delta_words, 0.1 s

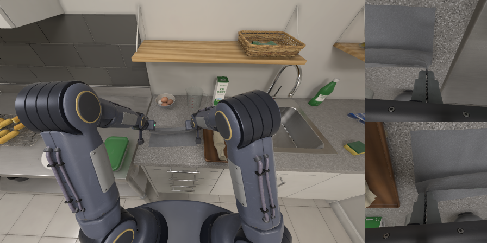R 65 607 498, -6 86 50, -99 0 -12, 2. L -195 600 489, 2 86 50, -100 0 5, 1. Base. Head 3 48. Camera 695, 0 74 67, 100 0 0

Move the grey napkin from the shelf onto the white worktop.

R down 16 near 18 tipaway 0 open 1 L down 18 near 18 tipaway 0 close 1
